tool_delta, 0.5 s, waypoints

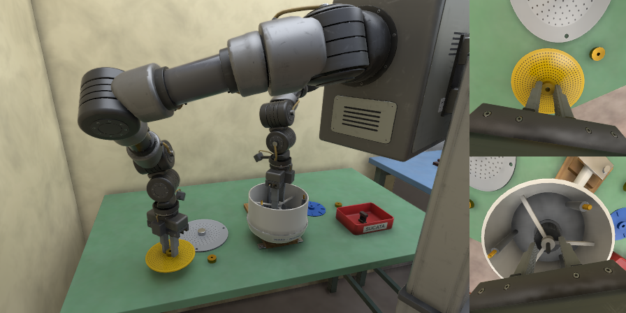R 139 459 817, 0 100 0, 50 0 87, 42. L -187 534 670, 0 100 0, 86 0 -50, 23. Base. Camera 596, 0 35 94, 100 0 0

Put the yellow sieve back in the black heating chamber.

R496521435500500486500 L581558420500500453477 B500500500
